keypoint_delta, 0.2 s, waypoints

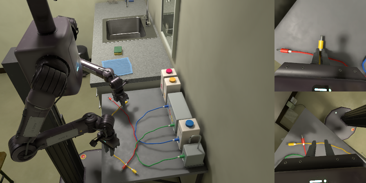R -188 970 617, -6 99 -8, -79 0 61, 26. L -143 1028 1018, 11 99 12, 73 0 -69, 7. Base. Camera 1057, -3 67 74, 100 5 0

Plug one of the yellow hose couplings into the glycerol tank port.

R500500500500500500500500500 L520470504499500503512500497 B500500500
